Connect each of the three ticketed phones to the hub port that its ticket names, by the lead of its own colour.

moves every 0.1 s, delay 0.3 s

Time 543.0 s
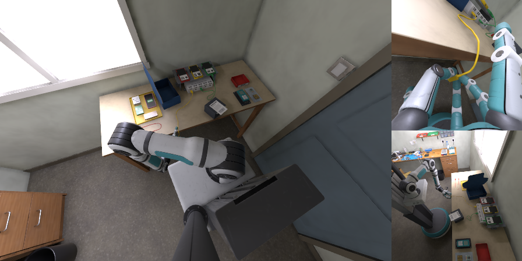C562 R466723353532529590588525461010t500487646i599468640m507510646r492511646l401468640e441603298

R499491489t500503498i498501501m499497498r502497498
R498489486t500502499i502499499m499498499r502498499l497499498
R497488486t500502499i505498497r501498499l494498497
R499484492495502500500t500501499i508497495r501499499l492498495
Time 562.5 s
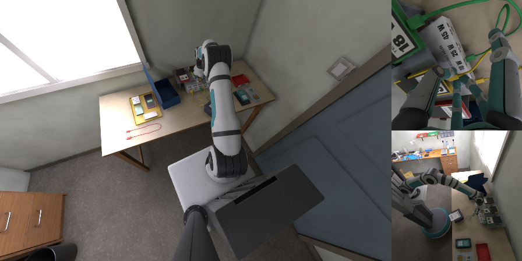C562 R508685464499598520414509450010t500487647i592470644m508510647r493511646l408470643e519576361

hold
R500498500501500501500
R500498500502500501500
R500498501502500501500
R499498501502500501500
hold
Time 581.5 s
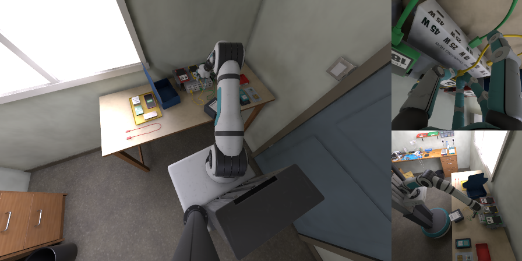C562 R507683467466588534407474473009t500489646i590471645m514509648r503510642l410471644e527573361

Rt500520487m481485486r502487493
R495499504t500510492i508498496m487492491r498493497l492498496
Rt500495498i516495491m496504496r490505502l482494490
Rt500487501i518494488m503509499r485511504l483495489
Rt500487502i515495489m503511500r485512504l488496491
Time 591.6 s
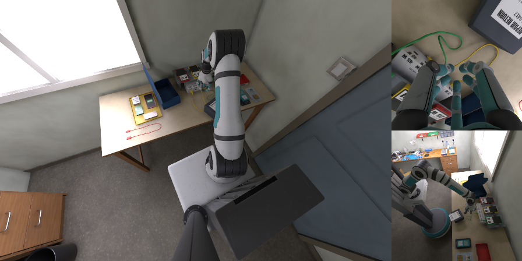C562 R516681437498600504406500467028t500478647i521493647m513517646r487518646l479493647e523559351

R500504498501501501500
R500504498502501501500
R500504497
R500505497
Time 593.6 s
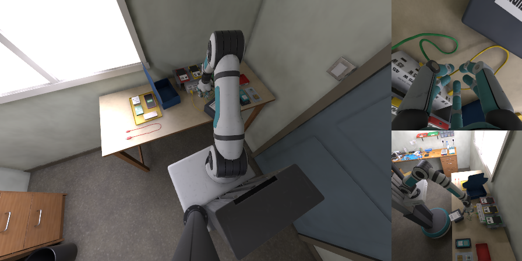C562 R515693434496599514404500473028t500478647i521493647m513517646r487518646l479493647e522560352

hold
R500503499
R500507499
R500510499
R501511499
R501511499
R501509500t500502500i498500500m499499500r501499500l502500500
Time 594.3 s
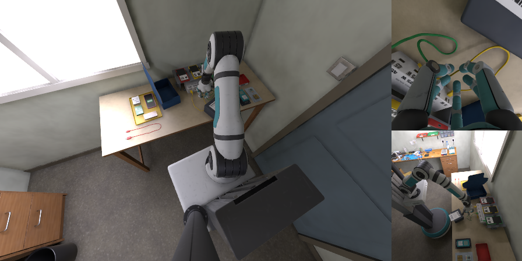C562 R515696434496599514404500473028t500478647i521493647m513517646r487518646l479493647e522562353

R500505500t500505500i495501500m497496500r503496500l505501500
R500502499t500505500
Rt500505500i495502500m497496500r503496500l505502500
R500500499t500501499i499501499m499499499r501499499l501501499
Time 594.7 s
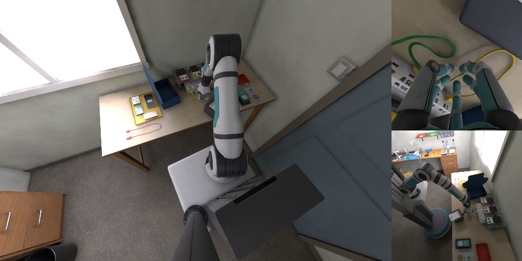C562 R515700434496599514404500473027t500479647i520493647m512517646r488517646l480493647e522564355

Rt500504498i494502497m497495497r503495497l506502497
Rt500501500i498501500m499499500r501499500l502501500
Ri499501500m500499500r500499500l501500500
Rt500503499i495502497m498496498r502497498l504502498
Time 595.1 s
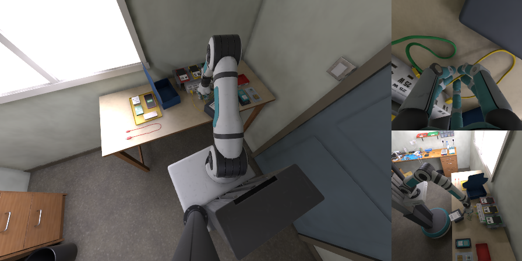C562 R515701434496599514404500473017t500484647i516495647m510513646r490514646l484495647e522564355

Rt500507497i489504494m494491495r506492495l510503495
Rt500508496i488504494m494490494r507491495l511504494
Rr505493496
Rt500497502i504500502m504503503r498504504l496499503
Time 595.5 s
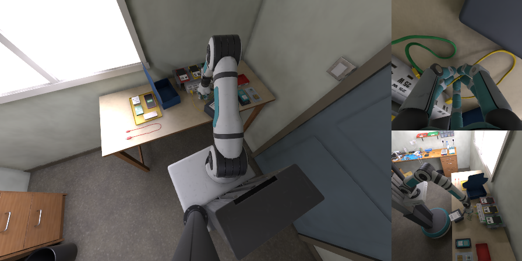C562 R515701434496599514404500473011t500486646i513495646m507512645r492511645l487496645e522564355

Rt500499500i499501499m501499500r499502501l500500501
Rt500497501i502500501m503501502r498504502l497499502
Rt500499501i501501501r499502501l498499501
R501498499m502500502
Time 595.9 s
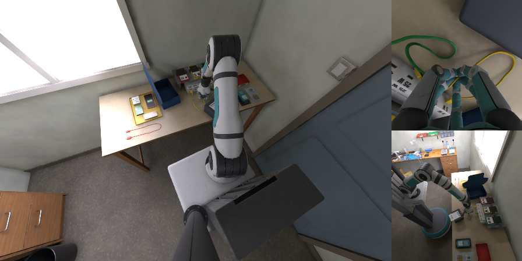C562 R515701434496599514404500473009t500488646i512495646m507511645r493509645l489496645e522564355

R500490498l499500500
R499479497
R498471497500501500500i499502499
R497468496i498502499
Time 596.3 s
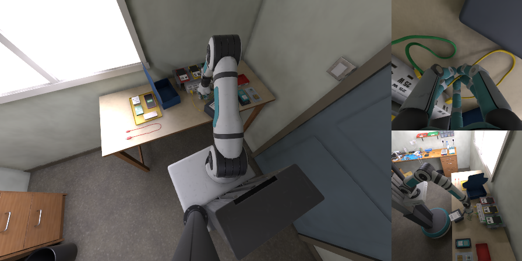C562 R515701434496599514404500473013t500486647i515495647m509512647r492512646l487495647e522563355

R494468494499504500500
R490470491499508500500i498502499m500499499
R487477487498512500500
R485483485498515500500i498503499
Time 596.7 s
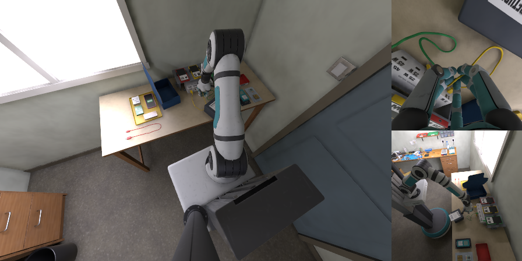C562 R514690433496599514404500474013t500486647i515495647m509512648r492512647l487495646e522558350

R484488485498516500500m500498499
R484491485498517500500i498502498
R485493486498516500500
R487494487498514501500
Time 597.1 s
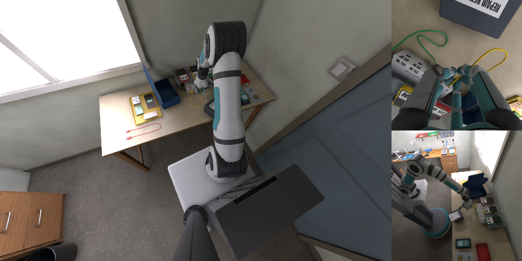C562 R508680427499599512400500493013t500486647i514496647m508512647r492512647l486496646e518550343

R492495492499509501500i498502499m500497499
hold
Rl501500500
hold
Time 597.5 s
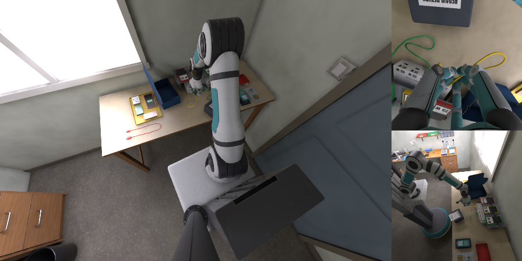C562 R502677422501600510401500513013t500486647i514496646m508512647r492512647l486496646e516548340

Ri498502499
hold
hold
Rl501501500
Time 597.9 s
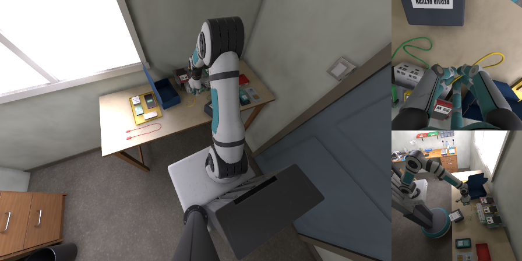C562 R501677422501600509401499516013t500486647i513496647m508512647r492512647l486495647e516548340

hold
Rm501497500
hold
hold
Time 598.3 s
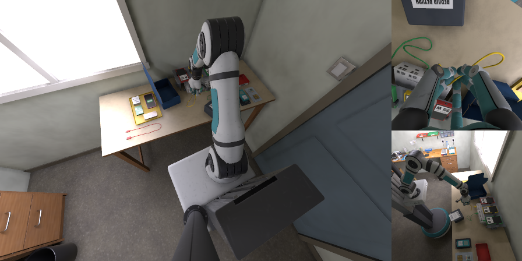C562 R501677422501600509401499516013t500486647i513496647m508512647r492512647l486496647e516548340

Rm501497499
Ri497503498
Rl501500499
hold
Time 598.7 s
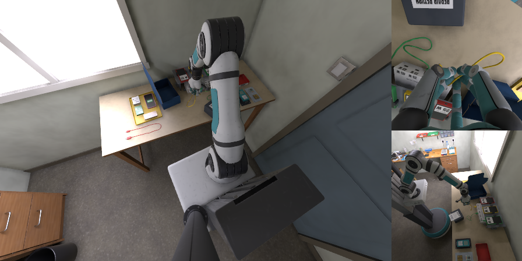C562 R501677422501600509401499516012t500486647i514495647m508511647r492512647l487496647e516548340

hold
hold
hold
hold
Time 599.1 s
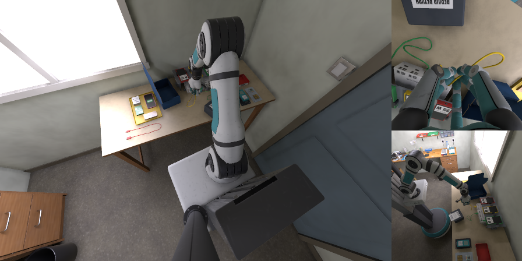C562 R501677422501600509401499516012t500486647i513495647m508511647r492512647l487496646e516548340

R498500495499507500500i497504498
R495500491499514500500
R494500489499518500500
R494499489499519501500m501498499l499500500
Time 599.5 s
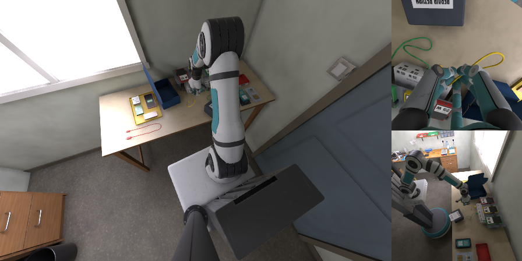C562 R501677422501600509402499517012t500486647i513495647m508511647r492512647l487496646e516548340

R494499489499519501500
R494500489499519501500
R494500488498519501500m502497499
R494500488498518501500
